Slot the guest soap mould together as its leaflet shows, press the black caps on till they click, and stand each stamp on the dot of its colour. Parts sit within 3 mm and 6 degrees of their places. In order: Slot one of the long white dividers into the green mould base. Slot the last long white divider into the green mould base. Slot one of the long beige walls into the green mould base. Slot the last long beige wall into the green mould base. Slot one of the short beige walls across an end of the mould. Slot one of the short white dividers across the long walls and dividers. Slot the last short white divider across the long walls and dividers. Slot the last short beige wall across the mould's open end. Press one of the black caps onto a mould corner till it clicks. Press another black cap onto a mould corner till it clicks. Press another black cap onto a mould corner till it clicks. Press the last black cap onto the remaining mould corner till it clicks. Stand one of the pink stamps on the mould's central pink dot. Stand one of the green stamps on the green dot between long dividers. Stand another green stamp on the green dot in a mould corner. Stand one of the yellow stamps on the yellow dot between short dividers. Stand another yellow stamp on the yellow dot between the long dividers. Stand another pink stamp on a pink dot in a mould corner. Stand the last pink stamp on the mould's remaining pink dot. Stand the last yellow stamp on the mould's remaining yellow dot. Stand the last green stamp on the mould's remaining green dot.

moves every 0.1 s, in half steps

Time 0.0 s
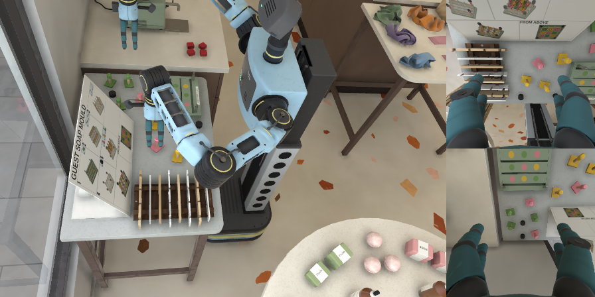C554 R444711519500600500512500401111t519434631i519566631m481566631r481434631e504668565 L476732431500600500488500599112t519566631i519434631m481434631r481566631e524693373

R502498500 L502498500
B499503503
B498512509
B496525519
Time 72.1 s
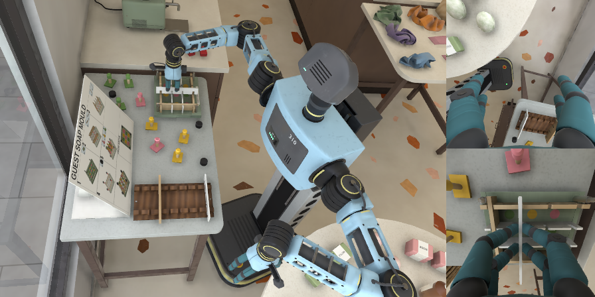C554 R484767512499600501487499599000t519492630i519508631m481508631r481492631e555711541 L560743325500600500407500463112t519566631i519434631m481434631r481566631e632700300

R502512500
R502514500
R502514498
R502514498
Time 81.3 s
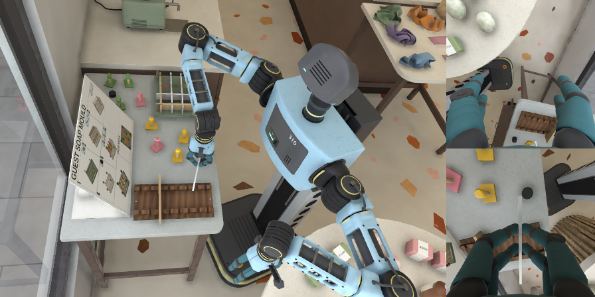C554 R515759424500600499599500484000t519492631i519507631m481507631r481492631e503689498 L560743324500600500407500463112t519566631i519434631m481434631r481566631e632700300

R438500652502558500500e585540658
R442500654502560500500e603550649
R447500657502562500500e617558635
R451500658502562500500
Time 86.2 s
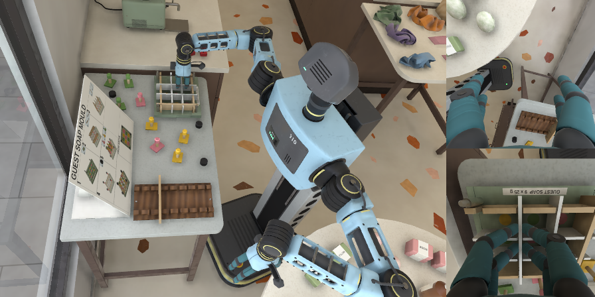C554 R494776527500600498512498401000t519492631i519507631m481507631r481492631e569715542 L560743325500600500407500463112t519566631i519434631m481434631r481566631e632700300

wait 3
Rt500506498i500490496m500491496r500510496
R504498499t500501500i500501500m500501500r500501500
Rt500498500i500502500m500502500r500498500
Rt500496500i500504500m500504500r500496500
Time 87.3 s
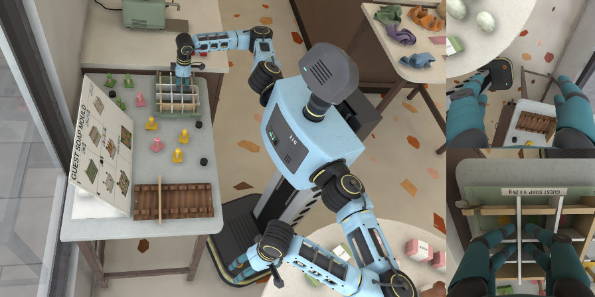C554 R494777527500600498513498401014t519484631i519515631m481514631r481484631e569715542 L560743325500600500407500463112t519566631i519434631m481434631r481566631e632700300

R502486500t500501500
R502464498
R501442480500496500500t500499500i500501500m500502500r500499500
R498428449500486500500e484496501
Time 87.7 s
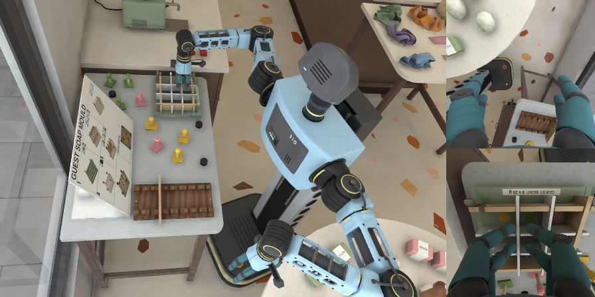C554 R494771525500600498514498401015t519484631i519516631m481515631r481484631e569715542 L560743325500600500407500463112t519566631i519434631m481434631r481566631e632700300

R497434412500476500500e467492503
R492452381500464500500e447492501
R491474359500456500500e425484498
R491488348500450500500e410478493
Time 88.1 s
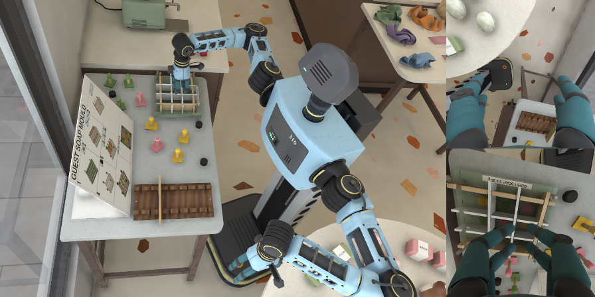C554 R492763506500600499533499406016t519483631i519516631m481517631r481484631e562713542 L560743325500600500407500463112t519566631i519434631m481434631r481566631e631701300

R494496345500446500500e399472487
R494498343498444500500
R494500343498442500500
R494500343498442500500
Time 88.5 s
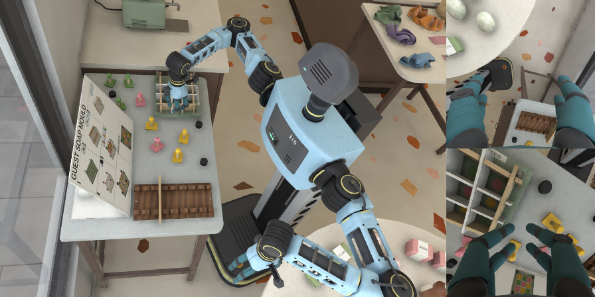C554 R490763481501600500560499420016t519483631i519516631m481517631r481484631e544708539 L560743325500600500407500463112t519566631i519434631m481434631r481566631e631700300

R494500343498440500500
R494500343498440500500
R494500343498440500500
R494498341498440502500e383452387
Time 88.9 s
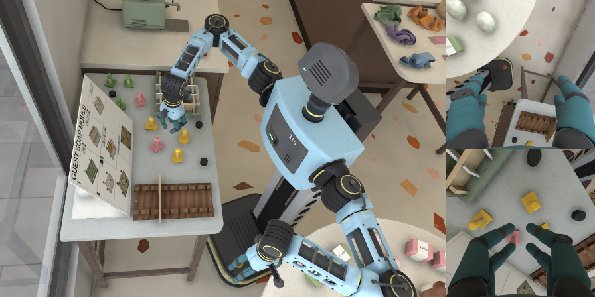C554 R489763456501600501583499444016t519483631i519516631m481517631r481484631e522700527 L560743325500600500407500463112t519566631i519434631m481434631r481566631e632700300

R494498341498440502500
R492498342498440502500
R492500342498442502500
R492500342496444501500
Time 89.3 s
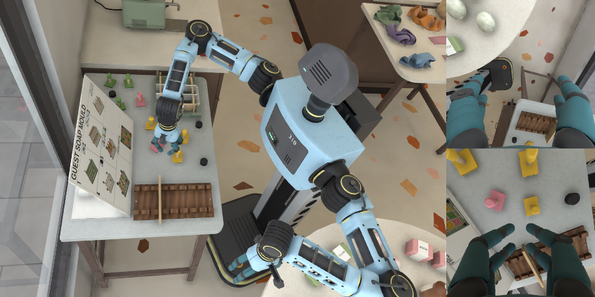C554 R487763430501600502597500474016t519483631i519516631m481517631r481484631e505694506 L560743324500600500407500463112t519566631i519434631m481434631r481566631e632700300

R494502343496446501500
R494506345496448501500e464500352
R496516357498454502500e477506358
R496532380498460502500e488518378
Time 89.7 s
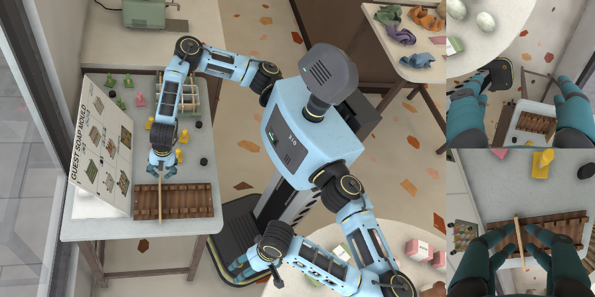C554 R485765406501600501600499502016t519483631i519516631m481517631r481484631e498693482 L560743324500600500407500463112t519566631i519434631m481434631r481566631e632700300

R499544413498472502500e495526408
R498548449e499524445
R500540478495492503500
hold
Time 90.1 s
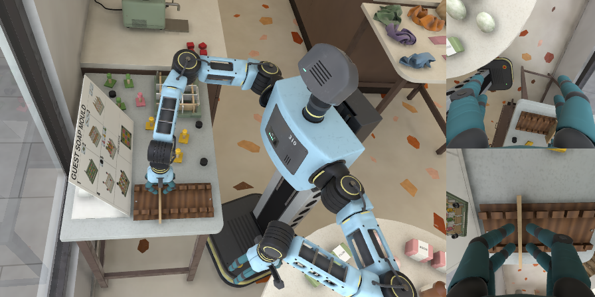C554 R485772397501600501599499512016t519483631i519516631m481517631r481484631e498697470 L560743324500600500407500463112t519566631i519434631m481434631r481566631e632700300

R500510500
hold
hold
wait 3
R501500506
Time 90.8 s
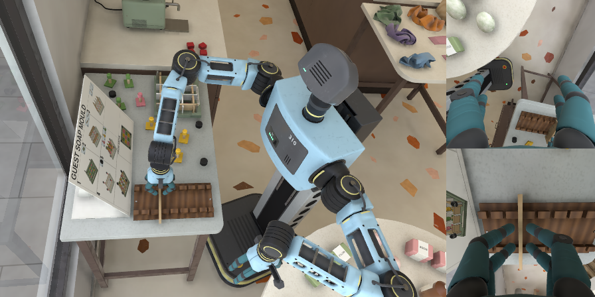C554 R485773396500600500599500513016t519483631i519516631m481517631r481484631e497698470 L560743324500600500407500463112t519566631i519434631m481434631r481566631e632700300

hold
hold
hold
hold
R499516504
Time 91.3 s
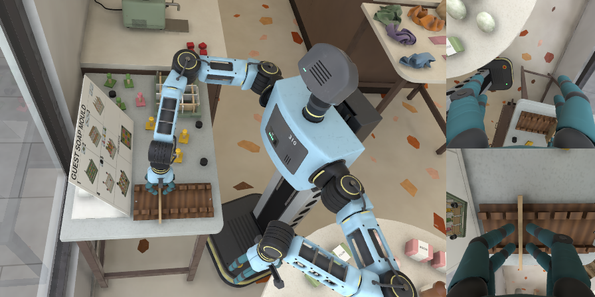C554 R485773397500600500599500513016t519483631i519516631m481517631r481484631e497698470 L560743324500600500407500463112t519566631i519434631m481434631r481566631e632700300

R499532506
R499540506
R501536504t500505500i500494500m500495500r500506500
R501524504
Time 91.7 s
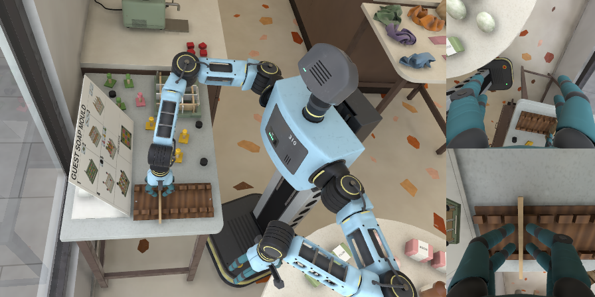C554 R484778397500600500599500513015t519484631i519515632m481516631r481484631e497700470 L560743324500600500407500463112t519566631i519434631m481434631r481566631e632700300

R502514502t500505500i500494500m500495500
Rt500505500i500494500m500494500r500506500
Rt500505500i500494500m500495500r500506500
Rt500501499i500498499m500499499r500502499
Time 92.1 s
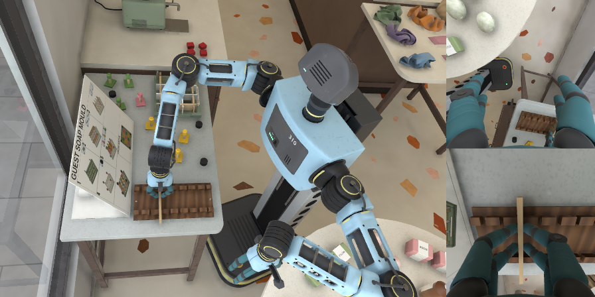C554 R485780397500600500599500513004t519490632i519510633m481511632r481490632e497701469 L560743324500600500407500463112t519566631i519434631m481434631r481566631e632700300

Rt500505497i500491495m500492496r500508496
Rt500509495i500483491m500485492r500515492
Rt500513494i500479489m500480490r500520489
R502488502m500481491r500519490
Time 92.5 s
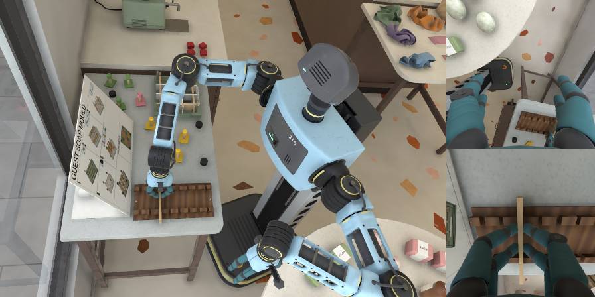C554 R485780397500600500599500513002t519490630i519509631m481510631r481491631e497701469 L560743324500600500407500463112t519566631i519434631m481434631r481566631e632700300

R502468502
R502442514500498500500m500482491
R501422533500496500500
R499420565500488500500
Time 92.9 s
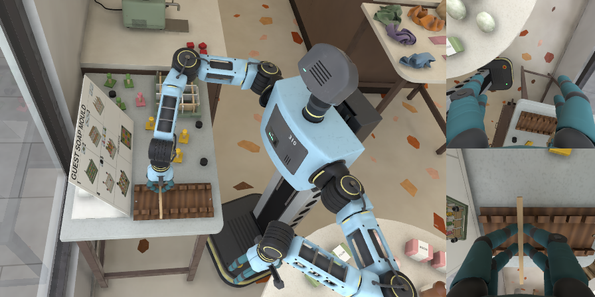C554 R485771400499600500599501514002t519491630i519509631m481510631r481491631e497698472 L560743324500600500407500463112t519566631i519434631m481434631r481566631e632700300

R497436605500476498500
R497460637502464498500
R496478654502456498500
R497486660502452498500
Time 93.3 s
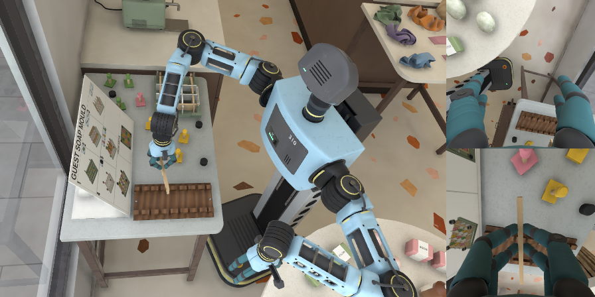C554 R484764421499600500595501533002t519491630i519509631m481509631r481491631e500694491 L560743324500600500407500463112t519566631i519434631m481434631r481566631e632700300

R497492660502448498500
R497492662502446498500
R497494662502446498500
R497494662502444498500
